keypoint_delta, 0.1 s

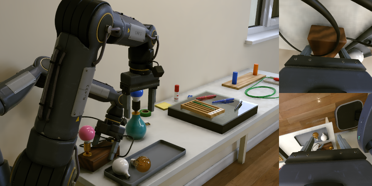R 6 392 972, -1 100 1, -79 0 -61, 80. L -135 672 1211, -29 86 -42, 82 0 -57, 80. Camera 696, 1 33 94, 100 -2 0

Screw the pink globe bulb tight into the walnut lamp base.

R500500500 L499501499515500490486500511
